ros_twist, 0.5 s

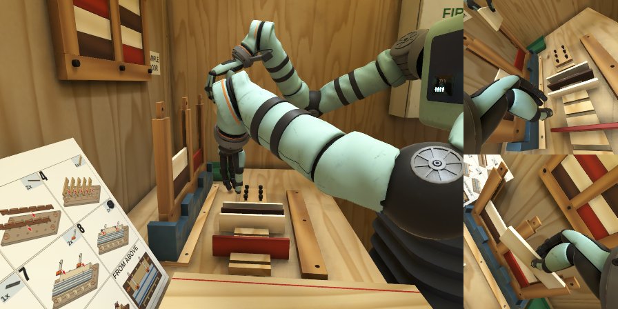R 558 -201 310, 14 -2 -99, 94 30 13, 4, tips 12 33 105, 18 49 105, 5 49 105. L 496 30 148, -11 1 -99, -44 90 5, 16, tips 13 -25 105, 17 -53 106, 3 -53 105. Base. Camera 451 593 353, 9 -97 -24, -100 -9 -1

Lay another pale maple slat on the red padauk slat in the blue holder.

right_twist: {linear: {x: 0.089, y: -0.033, z: 0.116}, angular: {x: 0.07, y: 0.24, z: -0.55}}
right_gripper: {position: 0.000}
right_thumb: {thumb_x: 0.000, thumb_y: 0.000, thumb_z: 0.000}
right_index: {index_x: 0.000, index_y: 0.000, index_z: 0.000}
right_middle: {middle_x: 0.000, middle_y: 0.000, middle_z: 0.000}
left_twist: {linear: {x: -0.056, y: 0.050, z: -0.075}, angular: {x: -0.06, y: -0.16, z: -0.66}}
left_gripper: {position: 0.016}
left_thumb: {thumb_x: 0.000, thumb_y: 0.000, thumb_z: 0.000}
left_index: {index_x: 0.000, index_y: 0.000, index_z: 0.000}
left_middle: {middle_x: 0.000, middle_y: 0.000, middle_z: 0.000}
cmd_vel: {linear: {x: 0.000, y: 0.000}, angular: {z: 0.000}}
